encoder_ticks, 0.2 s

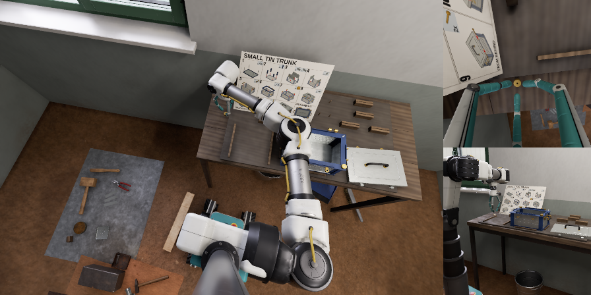R joints 83 -7 -96 61 85 -82 -80, 624 168 47, 0 0 -100, -85 52 0, 29, tips 0 -21 200, 18 11 199, -18 10 199. Torso joints 403. Base. Camera 44 14 1053, 34 11 -93, 29 -96 0
2996,1971,959,2744,3020,1116,1139,29,0,-21,200,18,11,199,-18,10,199,403,0,0,2048

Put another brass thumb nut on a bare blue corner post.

2971,1962,949,2721,3005,1135,1129,29,0,-21,200,18,11,199,-18,10,199,403,0,0,2048
